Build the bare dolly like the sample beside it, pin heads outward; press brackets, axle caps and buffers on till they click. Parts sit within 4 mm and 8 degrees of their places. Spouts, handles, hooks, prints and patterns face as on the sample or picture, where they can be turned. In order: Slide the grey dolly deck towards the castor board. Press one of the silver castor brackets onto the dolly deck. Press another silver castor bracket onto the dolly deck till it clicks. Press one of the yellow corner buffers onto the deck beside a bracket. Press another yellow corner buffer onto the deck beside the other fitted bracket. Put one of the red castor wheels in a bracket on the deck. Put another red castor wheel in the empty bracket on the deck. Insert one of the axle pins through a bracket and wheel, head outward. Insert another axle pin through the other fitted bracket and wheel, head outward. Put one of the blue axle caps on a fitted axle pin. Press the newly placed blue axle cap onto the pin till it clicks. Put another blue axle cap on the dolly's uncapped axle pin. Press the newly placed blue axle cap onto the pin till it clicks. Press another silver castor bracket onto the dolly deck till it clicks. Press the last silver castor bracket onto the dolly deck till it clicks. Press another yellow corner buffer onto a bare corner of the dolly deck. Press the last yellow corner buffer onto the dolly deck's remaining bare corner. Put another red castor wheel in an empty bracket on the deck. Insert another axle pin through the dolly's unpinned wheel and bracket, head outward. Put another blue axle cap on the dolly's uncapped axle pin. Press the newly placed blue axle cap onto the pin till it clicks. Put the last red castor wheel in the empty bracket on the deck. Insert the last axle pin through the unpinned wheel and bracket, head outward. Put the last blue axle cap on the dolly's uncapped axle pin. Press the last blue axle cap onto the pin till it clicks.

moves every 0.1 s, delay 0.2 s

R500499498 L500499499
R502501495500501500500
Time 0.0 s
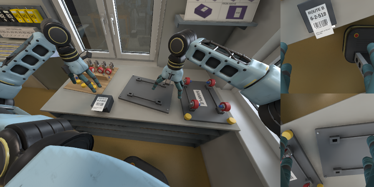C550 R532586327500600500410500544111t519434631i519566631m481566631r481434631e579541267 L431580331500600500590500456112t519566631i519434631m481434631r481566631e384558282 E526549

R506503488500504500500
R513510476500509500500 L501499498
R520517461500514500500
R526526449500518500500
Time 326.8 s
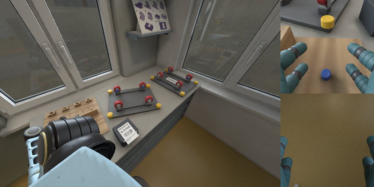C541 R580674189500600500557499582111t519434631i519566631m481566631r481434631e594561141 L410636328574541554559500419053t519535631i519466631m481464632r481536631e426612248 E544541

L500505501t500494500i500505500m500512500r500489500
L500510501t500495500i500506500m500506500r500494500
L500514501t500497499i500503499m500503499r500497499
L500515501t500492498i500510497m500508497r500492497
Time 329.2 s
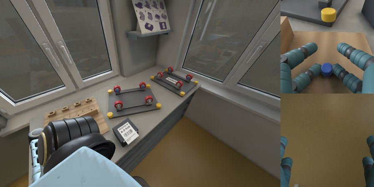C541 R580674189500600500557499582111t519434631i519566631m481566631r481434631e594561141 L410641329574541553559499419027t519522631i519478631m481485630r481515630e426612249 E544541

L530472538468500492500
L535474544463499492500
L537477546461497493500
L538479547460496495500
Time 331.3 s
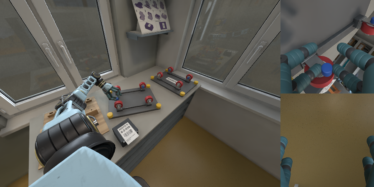C541 R580674188500600500557500582111t519434631i519566631m481566631r481434631e594561140 L454627381572565476569430517028t519522631i519478631m481485630r481515630e419582318 E544541

L501513499
L501512498
L500508497
L500503496
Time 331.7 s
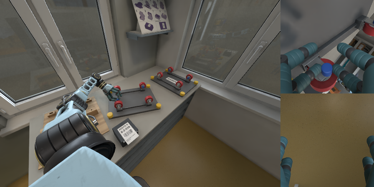C541 R580674188500600500557500582111t519434631i519566631m481566631r481434631e594561140 L454630381572565475569430517028t519522631i519478631m481485630r481515630e420583319 E544541

L501501495500500499500
L501499494
L501499493
L501499493
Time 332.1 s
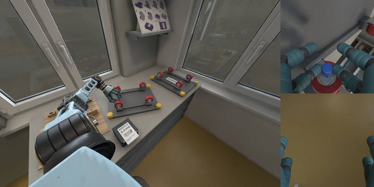C541 R580674188500600500557500582111t519434631i519566631m481566631r481434631e594561140 L454632380572564475569429517028t519522631i519478631m481485630r481515630e420584318 E544541

L502499493
hold
L501499496
hold
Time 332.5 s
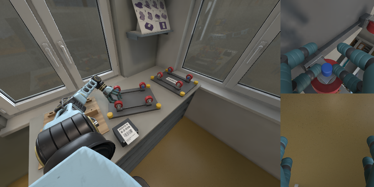C541 R580674188500600500557500582111t519434631i519566631m481566631r481434631e594561140 L455632378573564475568429517028t519522631i519478631m481485630r481515630e418585316 E544541

hold
hold
hold
hold
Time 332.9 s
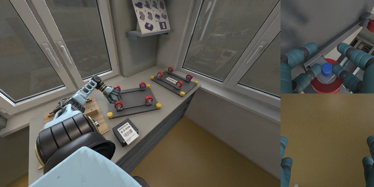C541 R580674188500600500557500582111t519434631i519566631m481566631r481434631e594561140 L455632377573564475568429517028t519522631i519478631m481485630r481515630e417585315 E544541

hold
L499499498
hold
hold
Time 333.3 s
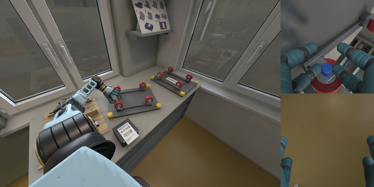C541 R580674188500600500557500582111t519434631i519566631m481566631r481434631e594561140 L455632377573564475568429517028t519522631i519478631m481485630r481515630e417585315 E544541

L500499499
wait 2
Lm500505498r500495498
L500500499m500500499r500500501
Lt500502500i500498500m500498500r500502500
